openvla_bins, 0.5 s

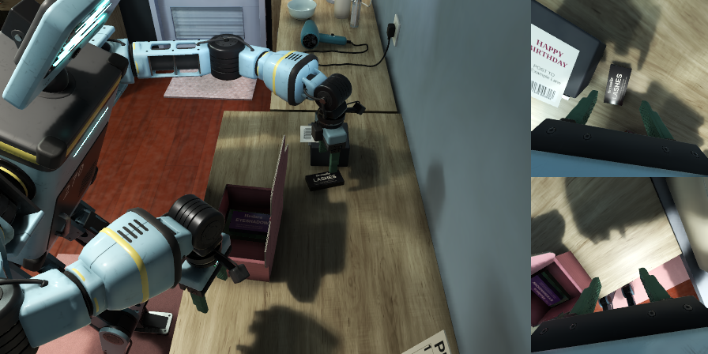R -104 220 870, 4 71 70, -42 65 -63, 67. L 169 -51 1209, 4 72 69, 22 67 -71, 74. Base. Camera 914, -3 -71 -70

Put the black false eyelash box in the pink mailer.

128 128 128 128 128 128 156 128 164 168 128 126 126 172 128 128 128
